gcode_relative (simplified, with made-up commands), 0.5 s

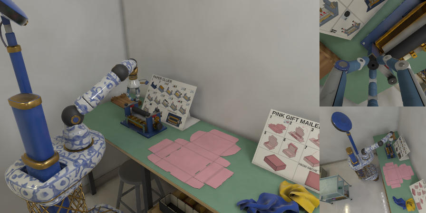R 626 37 157, -1 -1 -100, -100 -7 1, 19, tips 0 -17 146, 16 9 146, -16 9 146. Base. Camera -745 -1068 915, 75 50 -43, 53 -85 -6

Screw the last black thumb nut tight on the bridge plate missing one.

G91 G1 X-0.4 Y0.1 Z4.2 A0.0 B0.0 C0.0 S4.8
